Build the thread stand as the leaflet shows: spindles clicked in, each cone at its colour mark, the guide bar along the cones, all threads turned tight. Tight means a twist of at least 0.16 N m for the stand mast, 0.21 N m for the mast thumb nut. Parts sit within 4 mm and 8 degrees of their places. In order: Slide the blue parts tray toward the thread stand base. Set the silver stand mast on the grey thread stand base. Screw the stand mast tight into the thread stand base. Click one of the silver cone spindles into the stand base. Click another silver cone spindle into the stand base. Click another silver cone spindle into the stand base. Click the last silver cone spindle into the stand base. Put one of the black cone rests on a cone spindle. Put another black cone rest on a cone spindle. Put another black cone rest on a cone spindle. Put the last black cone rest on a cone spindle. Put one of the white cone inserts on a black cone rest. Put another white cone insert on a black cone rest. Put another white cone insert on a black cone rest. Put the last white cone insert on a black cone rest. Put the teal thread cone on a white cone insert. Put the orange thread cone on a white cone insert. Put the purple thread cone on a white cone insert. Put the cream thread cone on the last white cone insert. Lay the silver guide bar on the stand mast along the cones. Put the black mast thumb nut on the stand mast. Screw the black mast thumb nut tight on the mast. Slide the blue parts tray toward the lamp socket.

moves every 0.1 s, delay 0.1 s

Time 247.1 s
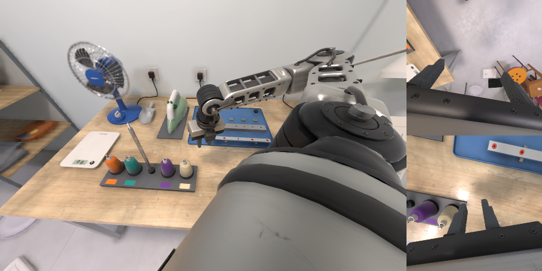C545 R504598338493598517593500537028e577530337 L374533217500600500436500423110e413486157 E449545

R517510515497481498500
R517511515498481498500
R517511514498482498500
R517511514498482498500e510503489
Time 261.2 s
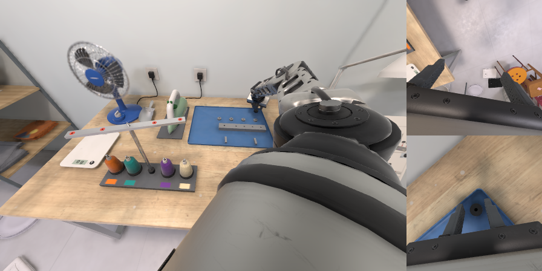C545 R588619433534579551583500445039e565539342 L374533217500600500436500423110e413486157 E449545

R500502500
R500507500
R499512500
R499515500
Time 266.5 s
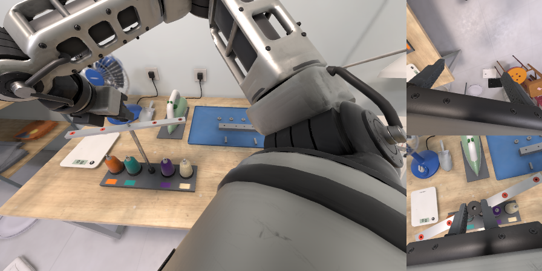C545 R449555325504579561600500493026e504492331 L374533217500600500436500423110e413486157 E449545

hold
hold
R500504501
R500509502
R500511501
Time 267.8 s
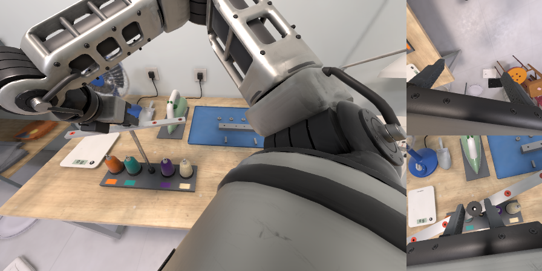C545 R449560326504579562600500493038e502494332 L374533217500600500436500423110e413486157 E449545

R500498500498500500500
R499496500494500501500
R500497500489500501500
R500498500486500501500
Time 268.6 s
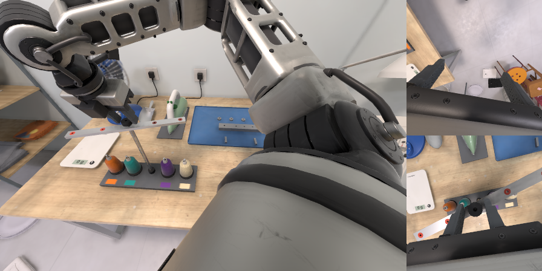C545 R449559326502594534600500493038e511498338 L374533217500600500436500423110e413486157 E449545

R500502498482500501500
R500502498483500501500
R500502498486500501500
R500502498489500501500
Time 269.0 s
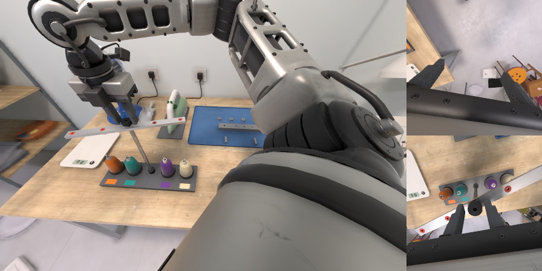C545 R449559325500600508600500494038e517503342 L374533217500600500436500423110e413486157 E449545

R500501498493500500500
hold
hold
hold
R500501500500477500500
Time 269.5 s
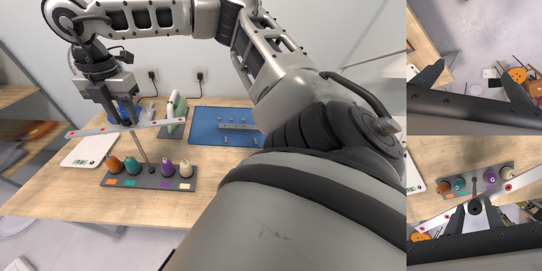C545 R449560324500600500600500494038e519506344 L374533217500600500436500423110e413486157 E449545

R500501500500454500500e500503501
R500500500500447500500
R500499499500446500500
R500500500500446500500
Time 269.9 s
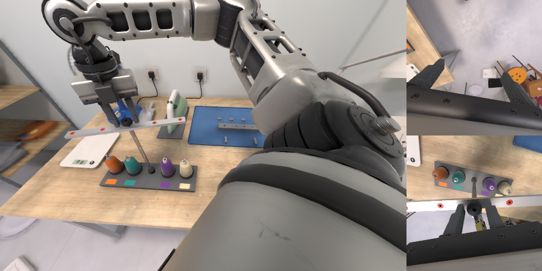C545 R449560324500600500589500546038e518507344 L374533217500600500436500423110e413486157 E449545

R500500501500446500500
R500500500500446500500
R500501500500447500500e500503501
R500500500500447500500
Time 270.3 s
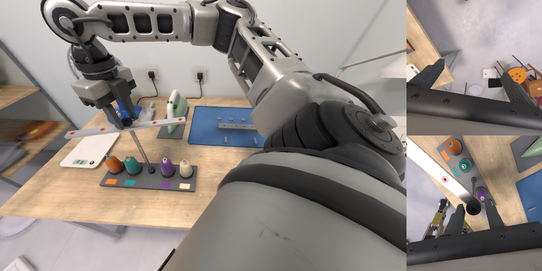C545 R449560324500600500526500596038e518510345 L374533217500600500436500423110e413486157 E449545

R500500500500446500500
R500500500500446500500
R500500500499446500500
R500500500500446500500e501504501
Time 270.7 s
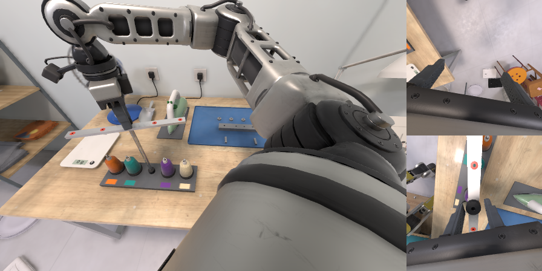C545 R449560324500600500448500585038e518512345 L374533217500600500436500423110e413486157 E449545

R500500500500446500500
R500500500500447500500
R500500500500447500500
R500500500500446500500e499501500
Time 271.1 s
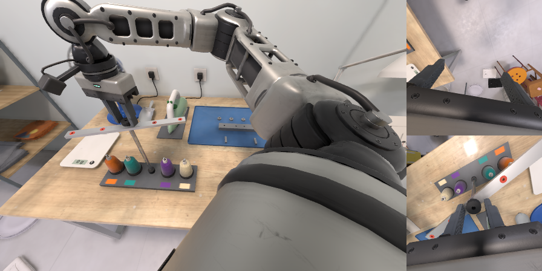C545 R449560324500600500402500520038e517514346 L374533217500600500436500423110e413486157 E449545

R500500500500446500500
R500500500500446500500
R500500500500446500500
R500500500500446500500
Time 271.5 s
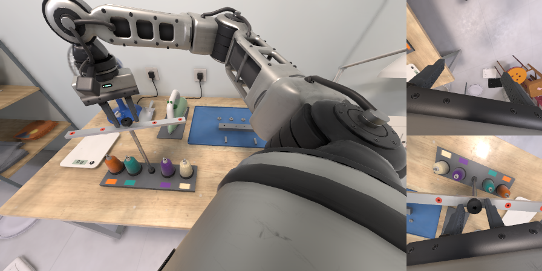C545 R449560324500600500419500442038e517516346 L374533217500600500436500423110e413486157 E449545

R500500500500446500500
R500501500500447499500e499502500
R500500500500451500500
R500499500500469500500
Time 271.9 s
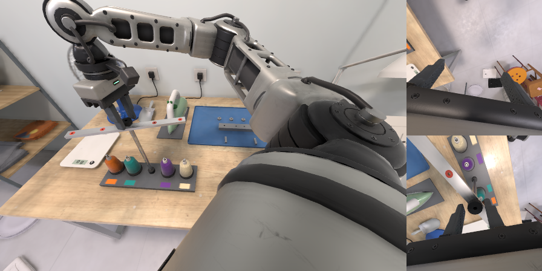C545 R449560324500600500487500401038e517518346 L374533217500600500436500423110e413486157 E449545

R500500500500489500500
hold
R500500500500500500462
hold
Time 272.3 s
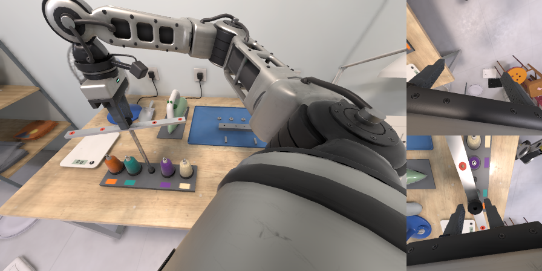C545 R449560324500600500515500401038e517518346 L374533217500600500436500423110e413486157 E449545

hold
R500500501
hold
R500501501
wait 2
R500501501501522500500
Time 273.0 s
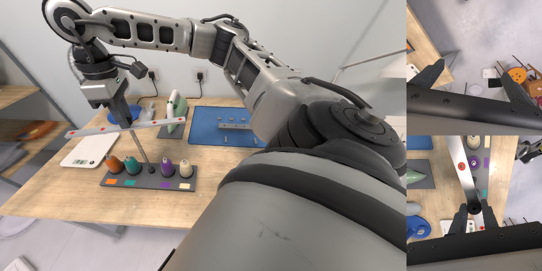C545 R449560324500600499515499401027e516518347 L374533217500600500436500423110e413486157 E449545

R500501501501544500500
R500501501500551500500
R500501501500551500500e500494499
R500501501500551500500
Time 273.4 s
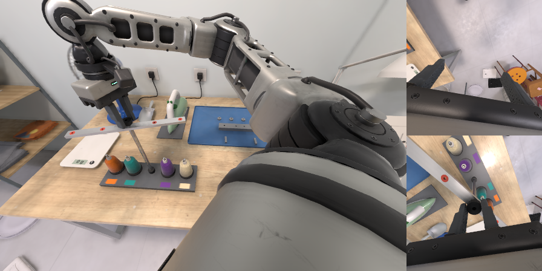C545 R449560324500600500455500411027e517518346 L374533217500600500436500423110e413486157 E449545

R500501501500552500500
R500501501500552500500
R500501501500551500500
R500501501500551500500e501493499
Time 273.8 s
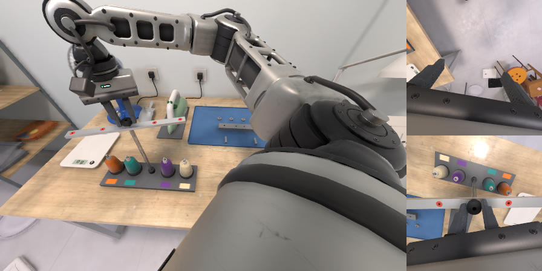C545 R449560324500600500405500469027e517516346 L374533217500600500436500423110e413486157 E449545

R500501501500552500500
R500501501500552500500
R500501501500551499500
R500501501500551499500
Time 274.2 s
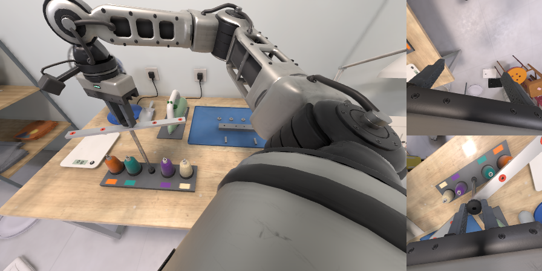C545 R449560324500600500411500545027e518514346 L374533217500600500436500423110e413486157 E449545

R500501501500552500500e502494499
R500501501500552500500
R500501501500551500500
R500501501500551500500
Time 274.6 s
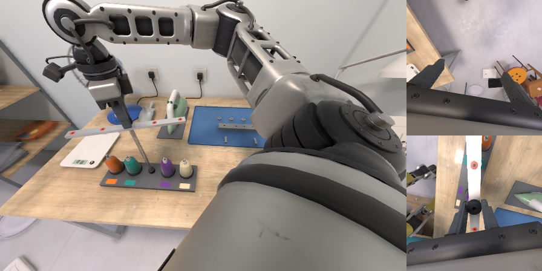C545 R449560324500600500468500595027e518512346 L374533217500600500436500423110e413486157 E449545

R500501501500552500500
R500501501500552500500e500493498
R500501501500551500500
R500501501500551500500
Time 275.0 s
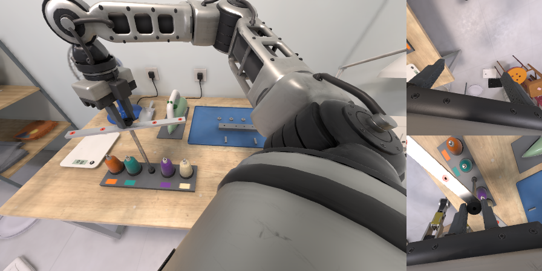C545 R449560324500600500544500590027e518510345 L374533217500600500436500423110e413486157 E449545

R500501501500551500500
R500501501500551500500e501493498
R500501501500552500500
R500501501500552500500
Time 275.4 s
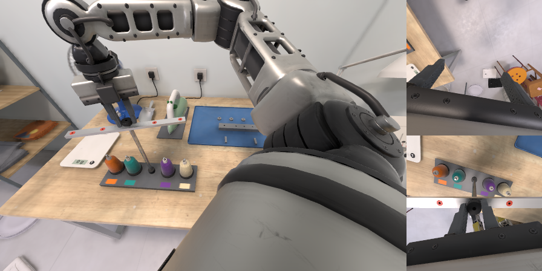C545 R449560324500600500594500533027e519507344 L374533217500600500436500423110e413486157 E449545

R500501501500551500500
R500501501500551500500e500491497
R500501501500552500500
R500501501500552500500
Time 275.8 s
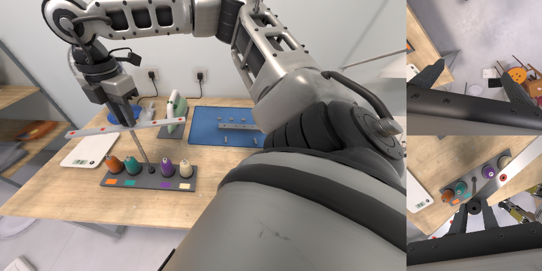C545 R449560324500600500590500457027e519504343 L374533217500600500436500423110e413486157 E449545

R500501501500548500500
R500500501500530500500
hold
hold
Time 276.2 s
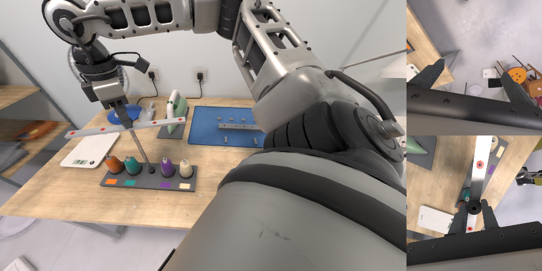C545 R449560324500600500553500415027e519502343 L374533217500600500436500423110e413486157 E449545

hold
R500500501500500500511
hold
hold
hold
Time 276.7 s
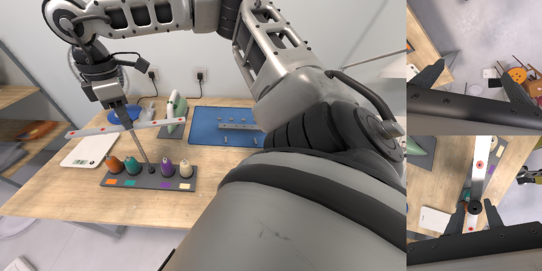C545 R449560324500600500553500415038e519502343 L374533217500600500436500423110e413486157 E449545

R500500500500488500500
R500500500500467500500
R500501500500452500500
R500501500500448500500e499504501
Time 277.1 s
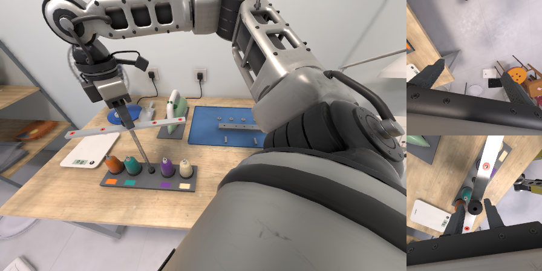C545 R449560324500600500571500430038e519503343 L374533217500600500436500423110e413486157 E449545

R500500500500448500500
R500499500500448500500
R500500500500448500500
R500500500500449500500
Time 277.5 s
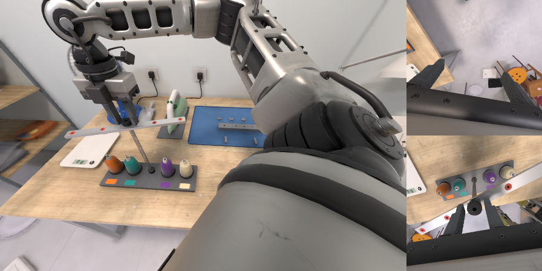C545 R449560324500600500600500501038e519505344 L374533217500600500436500423110e413486157 E449545

R500500500500449500500
R500500500500448500500
R500501500500448500500e500503501
R500500499500448500500
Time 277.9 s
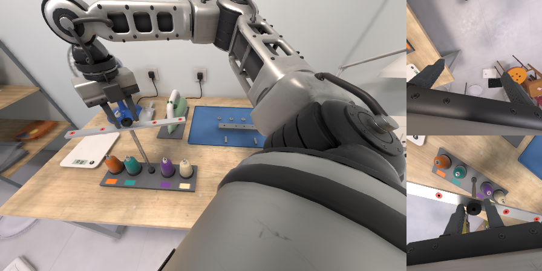C545 R449560324500600500570500572038e518509345 L374533217500600500436500423110e413486157 E449545

R500500499500448500500
R500500500500448500500
R500500501500448500500
R500500500499448500500
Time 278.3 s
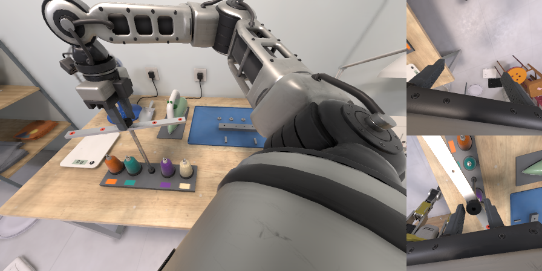C545 R449560324500600500498500600038e518511345 L374533217500600500436500423110e413486157 E449545

R500500500499448500500e501503501
R500500500500448500500
R500500500500448500500
R500500500500448500500
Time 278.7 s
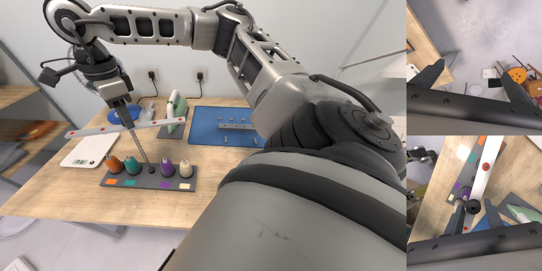C545 R449560324500600500427500569038e518513346 L374533217500600500436500423110e413486157 E449545

R499500500500449500500
R500500500500449500500e499502500
R500500500500448500500
R500500500500448500500
